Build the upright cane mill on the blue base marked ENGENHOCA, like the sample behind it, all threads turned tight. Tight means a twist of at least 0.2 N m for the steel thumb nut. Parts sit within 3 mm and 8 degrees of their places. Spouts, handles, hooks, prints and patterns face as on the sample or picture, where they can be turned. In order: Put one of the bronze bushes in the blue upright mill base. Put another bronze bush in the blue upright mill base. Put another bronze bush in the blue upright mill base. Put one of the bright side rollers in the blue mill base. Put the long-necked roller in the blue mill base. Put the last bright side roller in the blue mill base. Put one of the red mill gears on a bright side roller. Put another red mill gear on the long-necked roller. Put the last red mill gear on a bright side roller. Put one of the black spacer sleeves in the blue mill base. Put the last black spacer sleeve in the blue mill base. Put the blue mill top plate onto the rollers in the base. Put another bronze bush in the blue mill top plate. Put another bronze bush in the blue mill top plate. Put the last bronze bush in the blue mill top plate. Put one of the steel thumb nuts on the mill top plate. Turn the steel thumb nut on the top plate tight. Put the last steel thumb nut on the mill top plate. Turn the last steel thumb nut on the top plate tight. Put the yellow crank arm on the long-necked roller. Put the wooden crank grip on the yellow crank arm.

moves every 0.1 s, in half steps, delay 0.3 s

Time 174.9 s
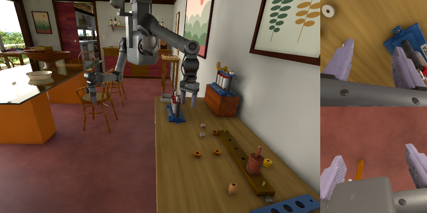C523 R362631563500600500446500584094e392594645 L539586461503600503427500568059e480486499

B503545500
B504552500
B504557501
B504562501
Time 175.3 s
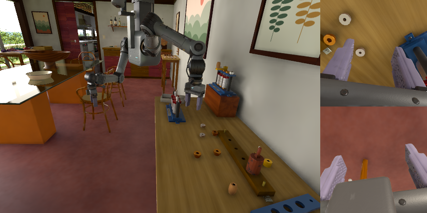C523 R368631552500600500446500584094e399594634 L545586450503600503426500568059e486486488

B504564501
B504566501
B504568501
B504568500
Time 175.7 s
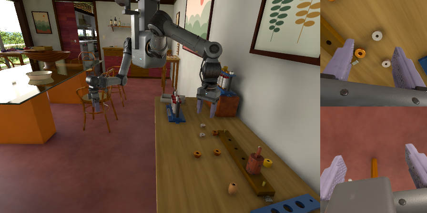C523 R380631529500600500446500584094e411594612 L558586428503600503426500568059e498486466

B504565500
B504563501
B504559501
B504554501
